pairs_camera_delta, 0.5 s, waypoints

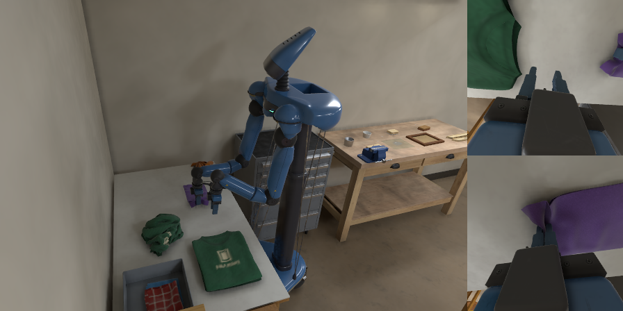R -229 302 1932, -3 88 48, -32 -47 83, 6. L -110 306 1694, -11 87 48, -25 -49 84, 35. Base. Camera 1206, 3 -88 -48

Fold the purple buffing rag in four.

R: position x=-1 y=-31 z=+3 rotation rx=-0.2 ry=+0.5 rz=-0.1 grip=-1 | L: position x=-1 y=+0 z=+0 rotation rx=+0.3 ry=+0.0 rz=+0.0 | base forward=+0 left=+0 turn_left=+0.0
